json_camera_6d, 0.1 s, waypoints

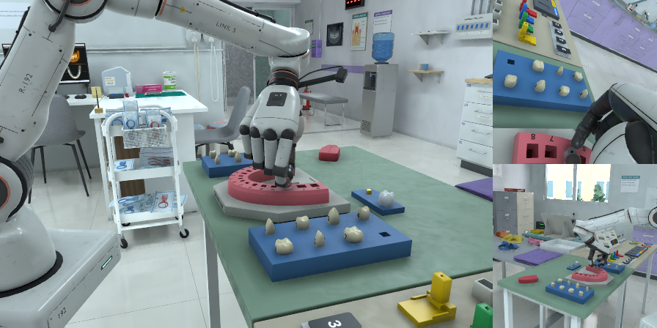R 74 41 725, 2 96 28, -32 27 -91, 1, tips 25 50 154, 26 81 157, 10 64 90, -14 61 80, -31 60 72. Base. Camera 301, -2 -96 -28
{"arm": {"position": [0.074, 0.041, 0.725], "rotation": [0.949, 0.067, -0.309, -0.316, 0.274, -0.909], "gripper": 0.001, "thumb": [0.025, 0.050, 0.154], "index": [0.026, 0.081, 0.157], "middle": [0.010, 0.064, 0.090], "ring": [-0.014, 0.061, 0.080], "little": [-0.031, 0.060, 0.072]}, "base": [0.000, 0.000, 0.000]}

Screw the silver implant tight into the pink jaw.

{"arm": {"position": [0.077, 0.042, 0.729], "rotation": [0.645, 0.209, -0.735, -0.764, 0.191, -0.617], "gripper": 0.000, "thumb": [0.026, 0.056, 0.152], "index": [0.028, 0.072, 0.152], "middle": [0.009, 0.064, 0.090], "ring": [-0.014, 0.061, 0.080], "little": [-0.031, 0.060, 0.072]}, "base": [0.001, 0.001, 0.000]}
